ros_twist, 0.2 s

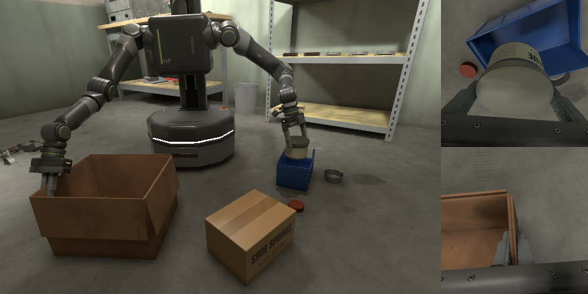R 759 -327 199, 55 -1 -83, -1 -100 0, 8. L 337 547 209, 26 23 -94, -67 74 0, 104. Camera 1341 294 616, -91 -9 -39, -8 100 -4

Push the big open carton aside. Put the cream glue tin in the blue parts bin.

right_twist: {linear: {x: 0.004, y: -0.001, z: 0.002}, angular: {x: 0.00, y: 0.00, z: 0.00}}
right_gripper: {position: 0.000}
left_twist: {linear: {x: 0.000, y: 0.000, z: 0.000}, angular: {x: 0.00, y: 0.00, z: 0.00}}
left_gripper: {position: 0.094}
